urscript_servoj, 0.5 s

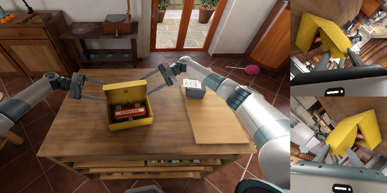R joints 57 33 -61 65 138 -82 48, 635 -88 189, -30 92 -23, -68 -38 -62, 72. L joints 55 40 -62 73 141 -74 49, 623 120 189, -21 -95 -23, 72 -31 62, 72. Torso joints 765. Base. Head -9 49. Camera 135 -11 687, 65 -10 -76, -15 -99 0
servoj([0.9949, 0.5701, -1.0631, 1.1287, 2.4098, -1.4282, 0.8438]) # right
rq_move(112) # right
servoj([0.9561, 0.7015, -1.0856, 1.2771, 2.4672, -1.2946, 0.8624]) # left
rq_move(111) # left
set_torso([0.765])
set_base([0.000, 0.000, 0.0000])
set_head([-0.1503, 0.8507])

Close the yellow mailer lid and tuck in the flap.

servoj([0.8527, 0.7011, -0.9881, 1.4528, 2.2682, -1.2018, 0.5917]) # right
servoj([0.8195, 0.8163, -1.0148, 1.5693, 2.3097, -1.0665, 0.6079]) # left
set_base([0.000, 0.000, 0.0003])
set_head([-0.1515, 0.8498])
